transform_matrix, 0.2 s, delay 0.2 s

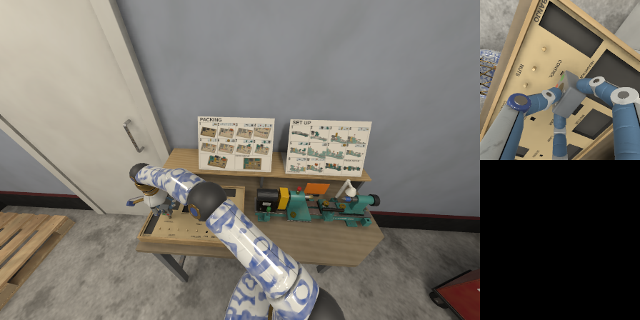R 398 541 141, 2 3 -100, 100 2 2, 31, tips 0 -6 146, 28 16 146, -28 16 145. Base. Head 4 42. Camera 24 157 811, 74 5 -67, 7 -100 0
matrix: -0.021 1.000 0.018 0.398 0.999 0.021 0.026 0.541 0.026 0.018 -0.999 0.141; gripper: 0.031; thumb: 0.000 -0.006 0.146; index: 0.028 0.016 0.146; middle: -0.028 0.016 0.145
base: 0.000 0.000 0.000
head: 0.068 0.733

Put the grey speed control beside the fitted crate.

matrix: -0.023 1.000 0.018 0.397 0.999 0.022 0.026 0.541 0.025 0.018 -1.000 0.139; gripper: 0.016; thumb: 0.000 -0.001 0.143; index: 0.003 0.010 0.136; middle: -0.003 0.009 0.135
